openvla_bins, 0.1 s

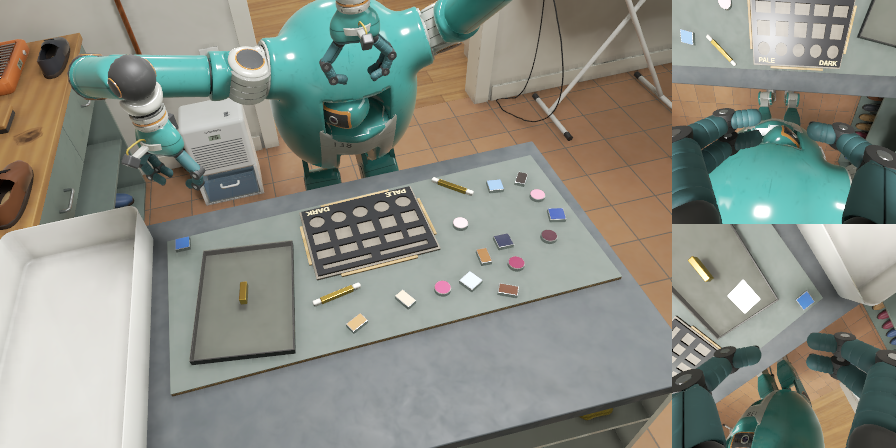R -301 -78 1026, 10 66 75, -90 -26 34, 42, tips 0 -30 130, 12 29 130, -12 29 130. L 44 -277 1032, 10 67 74, -97 23 -8, 42, tips 0 31 130, 12 -28 130, -12 -28 130. Base. Camera 877, -10 -67 -74

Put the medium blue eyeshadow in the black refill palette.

127 130 131 127 121 120 85 128 128 128 128 128 128 128 128 128 138 134 128 127 121 120 85 128 128 128 128 128 128 128 128 128 128 128 128
